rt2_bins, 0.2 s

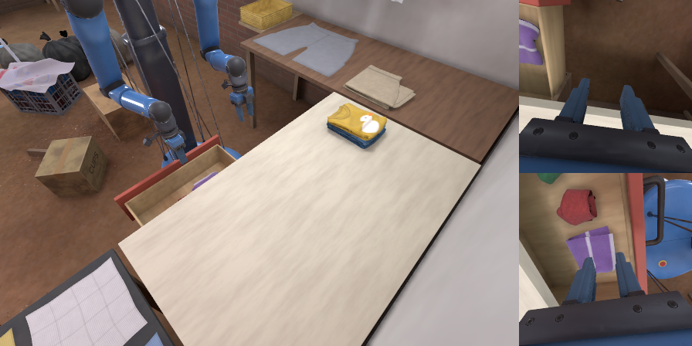R 309 -190 771, 13 0 -99, -99 3 -13, 31. L 338 151 811, 17 0 -98, 0 100 0, 46. Base. Camera 1057 -445 1566, -46 42 -78, 70 72 -2

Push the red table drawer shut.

0 105 119 130 128 120 130 180 128 128 128 128 128 128 130 128 128 128
